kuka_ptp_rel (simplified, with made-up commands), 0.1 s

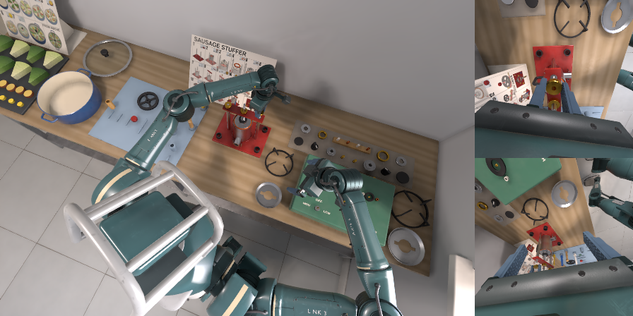R joints 126 57 -112 107 -56 72 -44, 441 -185 326, 10 41 -91, -100 2 -10, 110. L joints 100 9 -94 47 -80 96 129, 600 87 262, -1 0 -100, -100 -1 1, 28. Torso joints 449. Base. Camera 125 -139 1081, 29 20 -93, 61 -80 2

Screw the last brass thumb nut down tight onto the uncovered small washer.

L: PTP_REL {A1 -0.33, A2 0.08, A3 -0.10, A4 0.11, A5 -0.13, A6 -0.35, A7 0.00}
L: GRIP(1.9)
